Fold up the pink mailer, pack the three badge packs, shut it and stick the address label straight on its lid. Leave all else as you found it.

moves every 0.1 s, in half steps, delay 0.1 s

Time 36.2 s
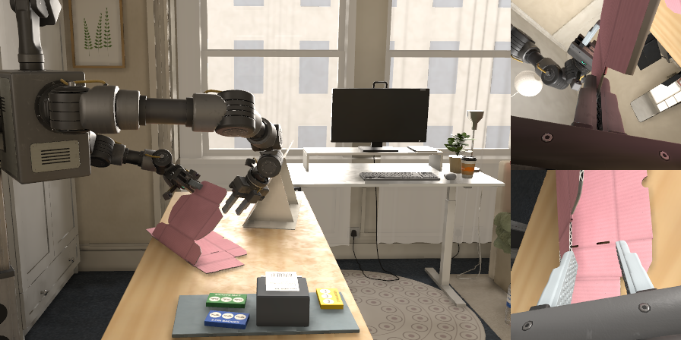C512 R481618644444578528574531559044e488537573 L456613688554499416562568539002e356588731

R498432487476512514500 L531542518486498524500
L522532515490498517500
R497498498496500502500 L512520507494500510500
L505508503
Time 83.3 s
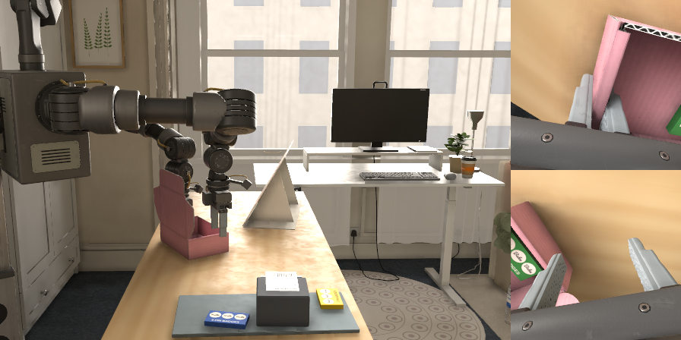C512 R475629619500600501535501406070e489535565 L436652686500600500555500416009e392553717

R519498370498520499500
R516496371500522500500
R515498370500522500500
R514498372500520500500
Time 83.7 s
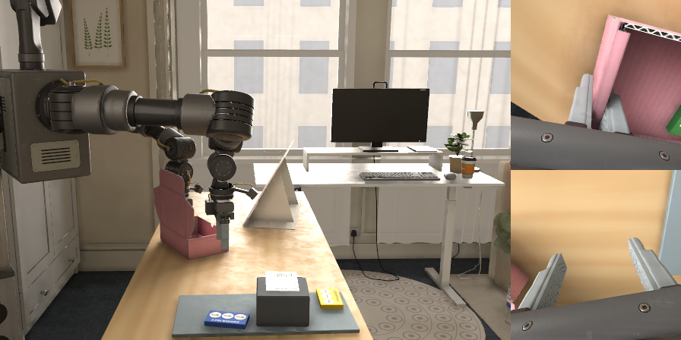C512 R479629593500600501520501402070e486535538 L436652686500600500555500416009e392553717

R514498372498520499500
R514498375497522501500
R514498375499522502500
R515498373500522500500
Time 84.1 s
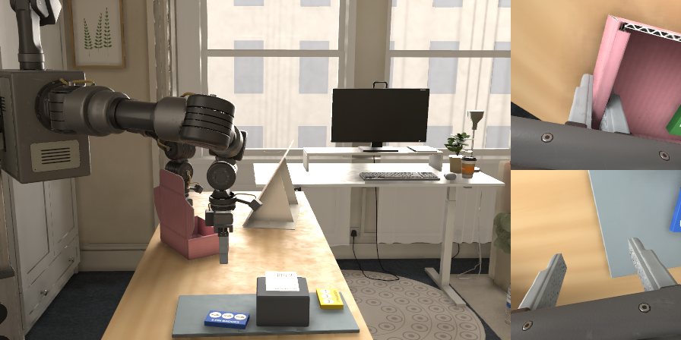C512 R481628569501600500507500400070e475535511 L436652686500600500555500416009e392553717

R515498373500520500500
R515504377500520500500
R511534400498516499500
R508562431498512499500
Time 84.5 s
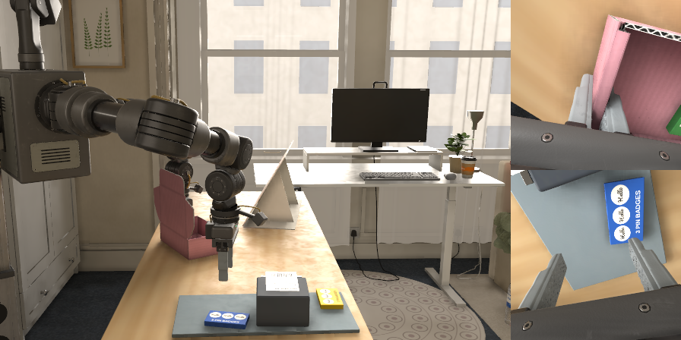C512 R484628539500600501490501401070e458536490 L436652686500600500555500416009e392553717

R505550464
R503520488 L501502503
hold
hold
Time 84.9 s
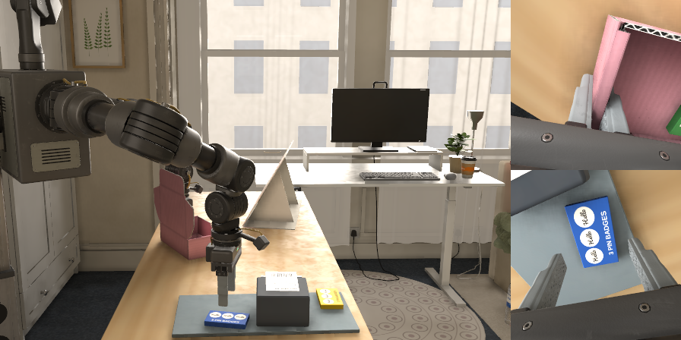C512 R485637530500600500484500401070e455537487 L436652686500600500555500416009e392553717

hold
hold
hold
R501500503
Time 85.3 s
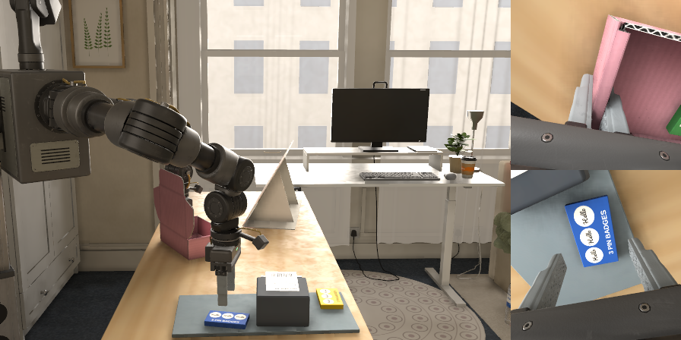C512 R485637530500600500485500401070e455537487 L436652686500600500555500416009e392553717

hold
R501500503
hold
hold
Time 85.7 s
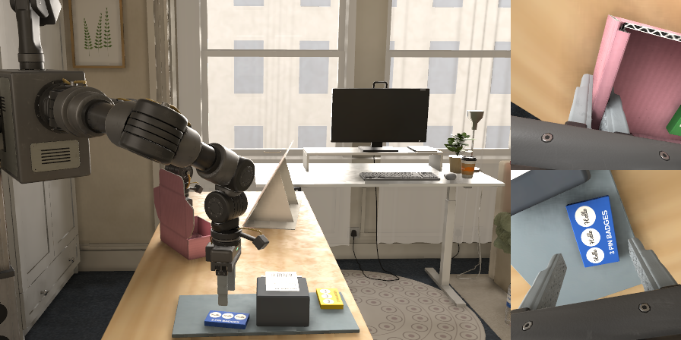C512 R485637530500600500485500401070e455537487 L436652686500600500555500416009e392553717

hold
R499536502500502500500
R499570502
R498576499
R500558500
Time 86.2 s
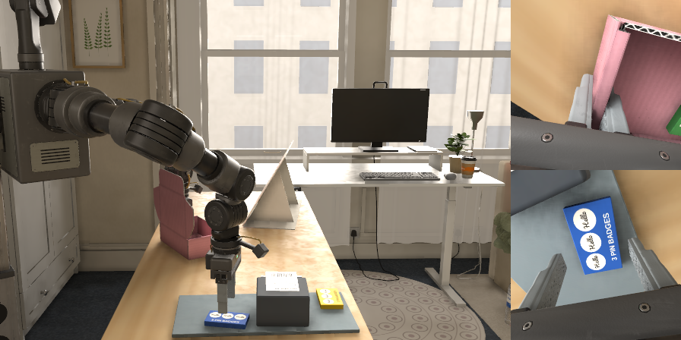C512 R485644530500600500484500401070e458538490 L435652686500600500555500416009e392553717

R500530500
hold
R500500500
R500500500500500500460
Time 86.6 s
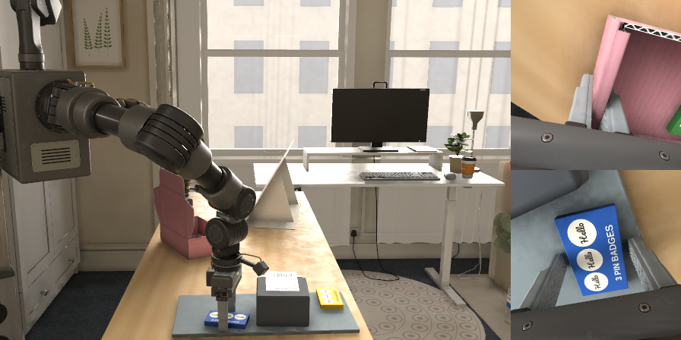C512 R485652530500600500484500401070e461540493 L436652686500600500555500416009e392553717

R500500500500500500460
R500498500500500500460
hold
R500500500500500500460
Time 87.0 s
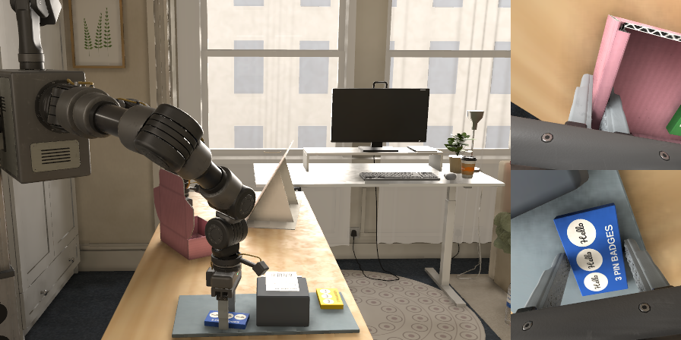C512 R485652530500600500484500401055e461540493 L436652686500600500555500416009e392553717

R499500502500500500490
R499500502500500500490
R500500500500500500490
hold
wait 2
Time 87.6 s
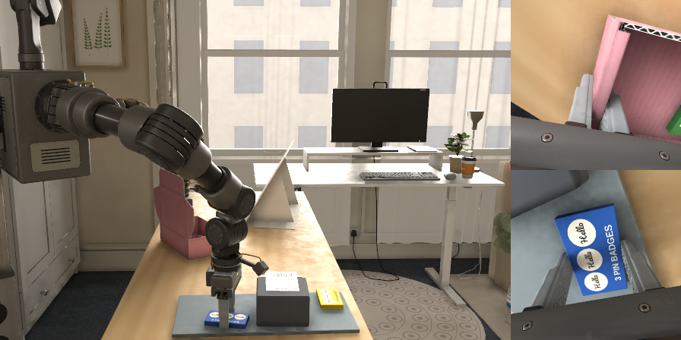C512 R485652530500600500484500401053e461540493 L436652686500600500555500416009e392553717

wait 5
R498448499
R499398502
R495376516500498500500
R492390537500494500500
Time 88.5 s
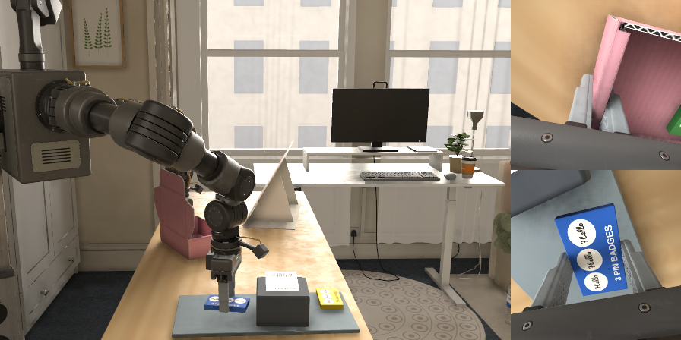C512 R485639530500600501484501401053e457537489 L436652686500600500555500416009e392553717

R492430574499488502500
R489472607499482502500e568494567 Le500502500
R486496628497478501500
R486500628500478500500
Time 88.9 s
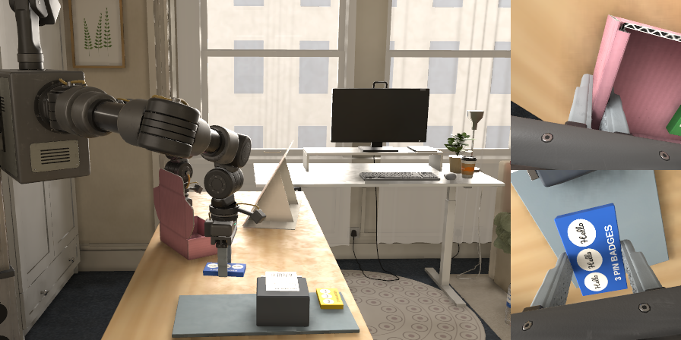C512 R483627547500600500493500400053e461536493 L435652686500600500555500416009e392554717

R482504628500478500500
R483502626502478501500
R483502626502478501500
R484502624500480500500
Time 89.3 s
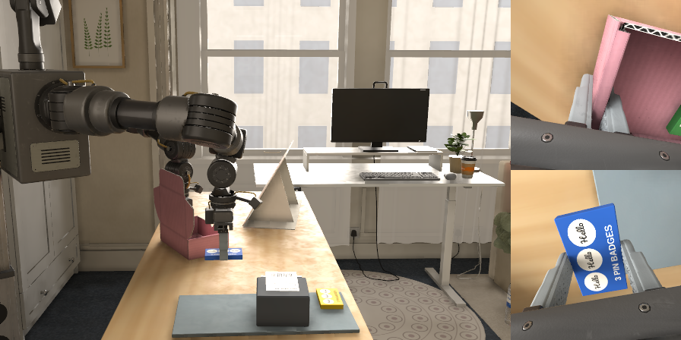C512 R480628574500600500509500400053e478535516 L436652686500600500555500416009e392554717

R486502625500480500500e542498635
R485504627500480500500
R484502624500478500500
R479502624502478501500
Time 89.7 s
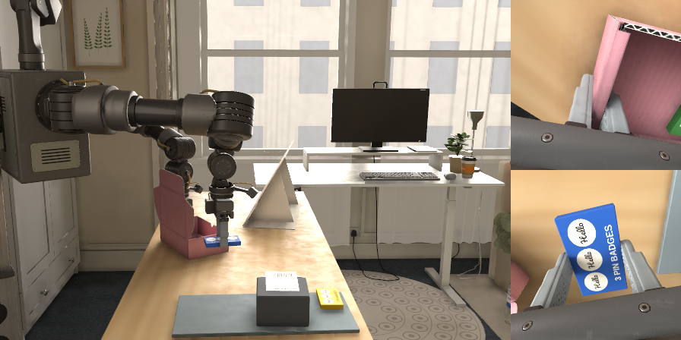C512 R477628600500600499524499403053e487535543 L436652686500600500555500416009e392554717

R475502624503478499500e501502630
R468504624501480498500e491486636
R461502620501480498500e483484633
R456502617500480500500e474492626
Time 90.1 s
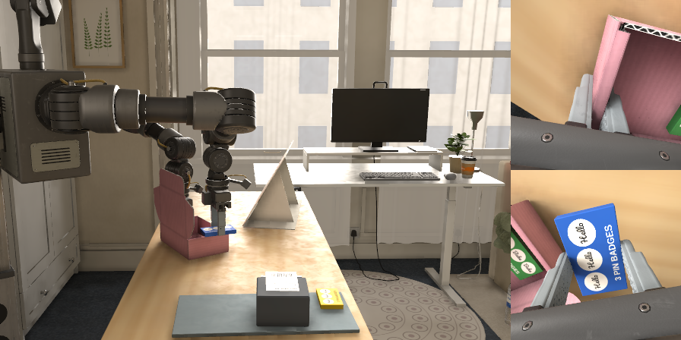C512 R472629626500600500538500408053e488535571 L436652686500600500555500416009e392554717

R452504615502478501500 Le503494499
R452510608502480501500
R451532589500484500500
R451554564501490498500
